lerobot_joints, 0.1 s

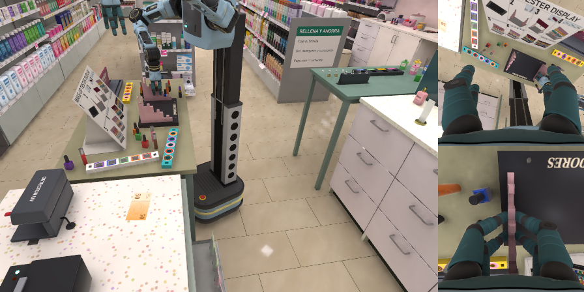R joints 67 49 -114 125 50 -67 20, 287 -148 971, 1 2 -100, 37 93 2, 3, tips 19 -9 130, 19 10 131, -19 10 131, -19 -9 130. L joints 123 21 -103 75 -60 97 -38, 502 88 1382, 0 0 -100, 0 -100 0, 112, tips 19 66 131, 19 -66 131, -19 -66 131, -19 66 131. Torso joints 925. Base. Camera 737 1251 1610, -44 -69 -58, -85 52 3
{"right_j1.pos": 66.6, "right_j2.pos": 49.0, "right_j3.pos": -113.9, "right_j4.pos": 125.4, "right_j5.pos": 50.0, "right_j6.pos": -66.7, "right_j7.pos": 19.6, "right_grip.pos": 2, "right_thumb_x.pos": 18.7, "right_thumb_y.pos": -8.7, "right_thumb_z.pos": 129.7, "right_index_x.pos": 18.6, "right_index_y.pos": 10.2, "right_index_z.pos": 130.7, "right_middle_x.pos": -18.6, "right_middle_y.pos": 10.0, "right_middle_z.pos": 130.6, "right_ring_x.pos": -18.6, "right_ring_y.pos": -9.0, "right_ring_z.pos": 130.0, "left_j1.pos": 123.0, "left_j2.pos": 21.4, "left_j3.pos": -103.4, "left_j4.pos": 75.4, "left_j5.pos": -60.4, "left_j6.pos": 97.3, "left_j7.pos": -37.7, "left_grip.pos": 100, "left_thumb_x.pos": 18.6, "left_thumb_y.pos": 66.1, "left_thumb_z.pos": 131.0, "left_index_x.pos": 18.6, "left_index_y.pos": -66.1, "left_index_z.pos": 131.0, "left_middle_x.pos": -18.6, "left_middle_y.pos": -66.1, "left_middle_z.pos": 131.0, "left_ring_x.pos": -18.6, "left_ring_y.pos": 66.1, "left_ring_z.pos": 131.0, "t1.pos": 924.6, "forward.pos": 0.0, "left.pos": 0.0, "turn_left.pos": 0.0}

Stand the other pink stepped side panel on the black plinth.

{"right_j1.pos": 66.6, "right_j2.pos": 49.2, "right_j3.pos": -113.9, "right_j4.pos": 125.5, "right_j5.pos": 49.9, "right_j6.pos": -66.7, "right_j7.pos": 19.6, "right_grip.pos": 0, "right_thumb_x.pos": 18.7, "right_thumb_y.pos": -9.7, "right_thumb_z.pos": 129.7, "right_index_x.pos": 18.6, "right_index_y.pos": 11.3, "right_index_z.pos": 130.8, "right_middle_x.pos": -18.6, "right_middle_y.pos": 11.1, "right_middle_z.pos": 130.6, "right_ring_x.pos": -18.6, "right_ring_y.pos": -10.0, "right_ring_z.pos": 130.0, "left_j1.pos": 122.9, "left_j2.pos": 21.4, "left_j3.pos": -103.4, "left_j4.pos": 75.5, "left_j5.pos": -60.4, "left_j6.pos": 97.2, "left_j7.pos": -37.6, "left_grip.pos": 100, "left_thumb_x.pos": 18.6, "left_thumb_y.pos": 66.1, "left_thumb_z.pos": 131.0, "left_index_x.pos": 18.6, "left_index_y.pos": -66.1, "left_index_z.pos": 131.0, "left_middle_x.pos": -18.6, "left_middle_y.pos": -66.1, "left_middle_z.pos": 131.0, "left_ring_x.pos": -18.6, "left_ring_y.pos": 66.1, "left_ring_z.pos": 131.0, "t1.pos": 924.7, "forward.pos": 0.1, "left.pos": 0.0, "turn_left.pos": 0.0}
